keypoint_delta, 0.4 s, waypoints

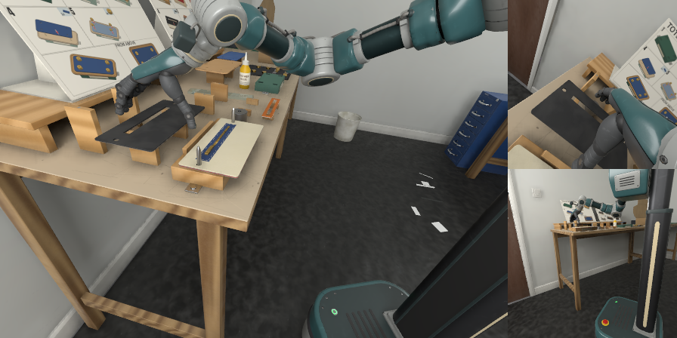R -175 202 440, -9 100 2, -99 -9 11, 96, tips 15 -23 117, 22 117 118, 4 117 119, -12 117 115, -27 112 97. Base. Camera 1075, 5 57 82, 100 -8 0

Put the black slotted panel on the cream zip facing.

R501518500t500500500m500500500r500500500l499503497 B500500500
